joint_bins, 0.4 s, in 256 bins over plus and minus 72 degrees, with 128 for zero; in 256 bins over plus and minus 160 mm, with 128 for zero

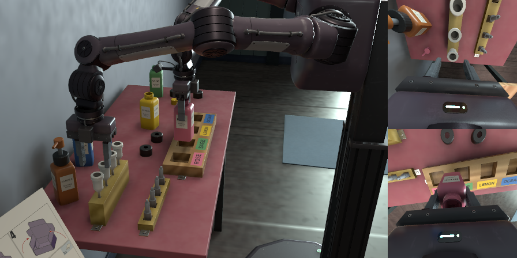R joints 103 7 -113 89 -68 14 -3, 465 15 170, 0 0 -100, -8 -100 0, 57. L joints 101 28 -130 43 -71 32 16, 635 376 184, 0 -1 -100, -100 1 0, 55. Torso joints 769. Base. Camera 256 1294 762, 12 -89 -45, -99 -14 1

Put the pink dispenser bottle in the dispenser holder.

122 110 127 110 129 130 124 114 128 128 128 128 128 128 128 127 128 128 128 128
